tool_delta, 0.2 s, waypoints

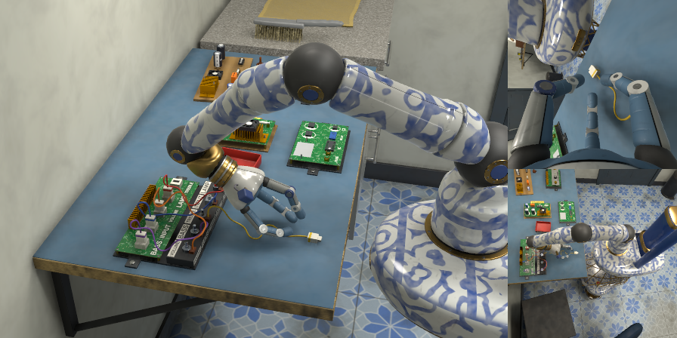R 78 791 985, 81 55 -22, -53 84 15, 29, tips 0 -22 147, 19 11 146, -19 11 146. Base. Camera 830, 0 56 83, 100 -1 0

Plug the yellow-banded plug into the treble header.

R501492521501501501499t500500500i500500500m500500500 B500500500
